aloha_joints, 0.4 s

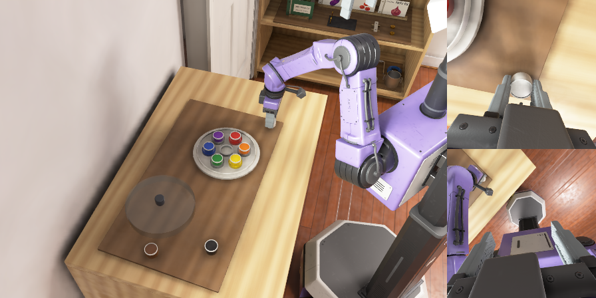R joints 168 -7 45 51 64 -157 112, 359 5 450, 0 0 -100, 0 -100 0, 94. L joints 157 -11 3 112 26 -52 49, 464 191 34, 0 0 -100, 59 -80 0, 35. Torso joints 595. Base. Camera -292 965 1096, 53 -40 -75, -60 -80 0
[2.741, -0.191, 0.057, 1.960, 0.457, -0.907, 0.847, 0.37, 2.932, -0.117, 0.792, 0.883, 1.112, -2.743, 1.950, 1.00, 0.595, 0.000, 0.000, 0.000]

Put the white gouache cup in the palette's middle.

[2.790, -0.186, 0.058, 1.956, 0.466, -0.969, 0.871, 0.32, 2.934, -0.116, 0.792, 0.885, 1.110, -2.741, 1.948, 1.00, 0.595, 0.000, 0.000, 0.000]
